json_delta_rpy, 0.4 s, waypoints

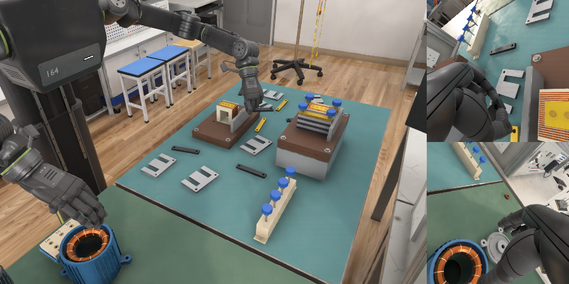R 452 -289 183, 0 0 -100, 93 37 0, 81, tips 13 -10 103, 18 89 104, 3 90 105, -11 90 102, -24 88 86. L 496 346 88, 0 5 -100, -64 77 3, 5, tips 15 -27 90, 15 -51 92, 5 -38 53, -8 -35 47, -18 -35 43. Base. Camera 886 -479 617, -44 68 -58, 85 53 -3

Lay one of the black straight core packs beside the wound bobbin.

{"right": {"position": {"x": -0.3, "y": -0.3, "z": 0.2}}, "left": {"position": {"x": -60.1, "y": -20.8, "z": 24.1}, "rotation": {"roll": 1.9, "pitch": 0.8, "yaw": -18.3}, "grip": 0.00, "thumb": {"thumb_x": 1.7, "thumb_y": -18.6, "thumb_z": -11.6}, "index": {"index_x": 4.3, "index_y": 18.0, "index_z": -12.1}, "middle": {"middle_x": 0.0, "middle_y": -0.1, "middle_z": 0.0}, "ring": {"ring_x": -0.1, "ring_y": -0.1, "ring_z": -0.1}, "little": {"little_x": 0.3, "little_y": 0.0, "little_z": -0.1}}, "base": {"forward": -0.1, "left": 0.0, "turn_left": 0.0}}
